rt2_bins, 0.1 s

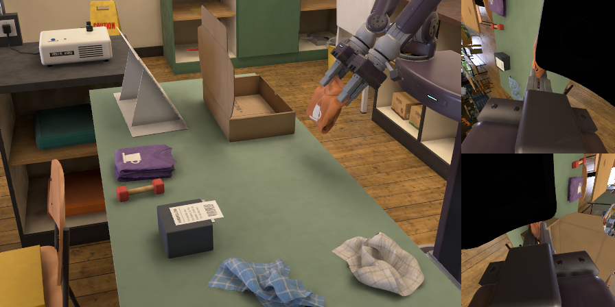R 423 -63 223, 67 0 -75, 75 0 67, 10. L 425 61 221, 66 1 -76, -76 0 -66, 7. Base. Camera 1109 1376 815, -23 -85 -47, -96 26 -1

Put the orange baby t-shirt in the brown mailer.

0 128 128 128 128 128 128 240 128 128 128 128 128 128 244 137 105 128
